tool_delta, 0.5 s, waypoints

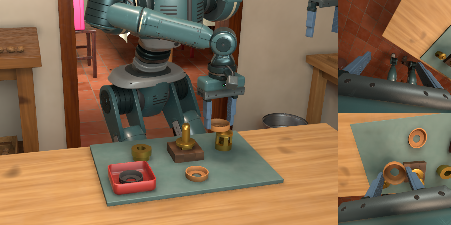R 140 482 1119, 1 100 -1, -91 1 -41, 54. L 452 294 1368, 0 100 0, -81 0 -59, 110. Base. Camera 605, 1 38 92, 100 -3 0

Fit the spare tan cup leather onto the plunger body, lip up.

R444562492500499500498 L500500500
